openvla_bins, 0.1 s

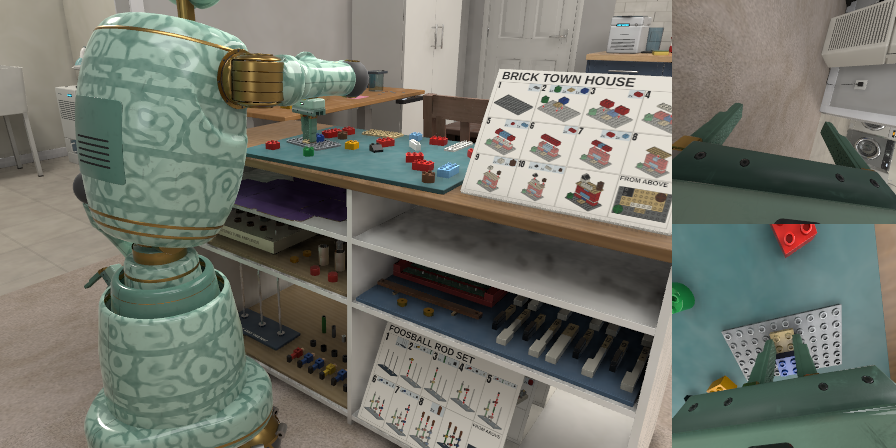R -83 -271 1632, 2 93 37, -64 -27 72, 25. L -723 236 1601, -76 59 27, -59 -80 11, 110. Base. Camera 1148, -1 -93 -36

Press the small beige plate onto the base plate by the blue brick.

128 128 128 128 128 128 1 128 128 128 128 128 128 255 128 128 128
